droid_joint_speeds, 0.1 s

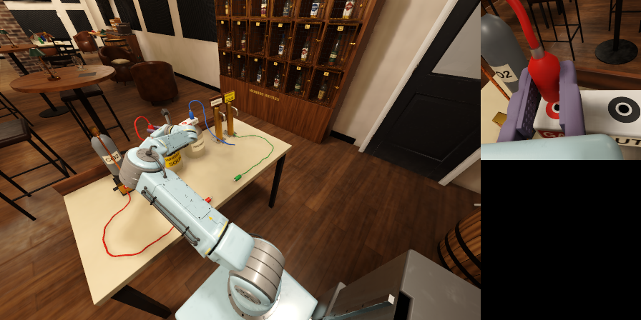R joints -17 66 -65 85 124 99 40, 801 -92 1040, 91 41 -1, 41 -91 0, 21. Torso joints 474. Base. Camera -2 124 1468, 52 -54 -67, -72 -70 0

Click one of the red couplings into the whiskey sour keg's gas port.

[0.00, 0.05, 0.05, 0.02, 0.03, 0.03, -0.08, 1.00, 0.000, 0.000, 0.000, 0.00]
